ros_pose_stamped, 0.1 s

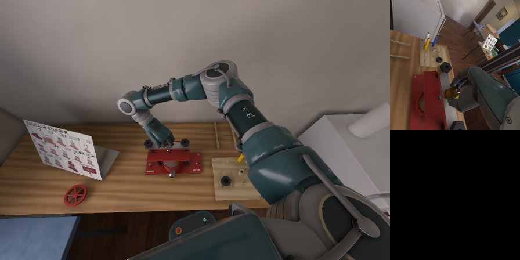R 460 -5 286, -1 -1 -100, -81 -58 1, 23, tips 15 27 124, 24 65 125, 6 65 126, -10 40 65, -21 39 58. Base. Camera 122 -25 840, 53 -19 -83, -33 -94 0
pose: {position: {x: 0.4596, y: -0.0050, z: 0.2857}, orientation: {x: 0.889, y: -0.457, z: -0.002, w: 0.005}}
gripper: {position: 0.0230}
thumb: {thumb_x: 0.0145, thumb_y: 0.0270, thumb_z: 0.1242}
index: {index_x: 0.0237, index_y: 0.0647, index_z: 0.1254}
middle: {middle_x: 0.0060, middle_y: 0.0652, middle_z: 0.1257}
ring: {ring_x: -0.0096, ring_y: 0.0403, ring_z: 0.0645}
little: {little_x: -0.0209, little_y: 0.0395, little_z: 0.0576}
base: {forward: 0.0000, left: 0.0000, turn_left: 0.000}

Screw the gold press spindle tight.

pose: {position: {x: 0.4591, y: -0.0046, z: 0.2840}, orientation: {x: 0.759, y: -0.651, z: -0.005, w: 0.003}}
gripper: {position: 0.0071}
thumb: {thumb_x: 0.0171, thumb_y: 0.0440, thumb_z: 0.1193}
index: {index_x: 0.0228, index_y: 0.0559, index_z: 0.1227}
middle: {middle_x: 0.0058, middle_y: 0.0557, middle_z: 0.1217}
ring: {ring_x: -0.0096, ring_y: 0.0403, ring_z: 0.0616}
little: {little_x: -0.0206, little_y: 0.0394, little_z: 0.0564}
base: {forward: 0.0001, left: 0.0000, turn_left: 0.000}
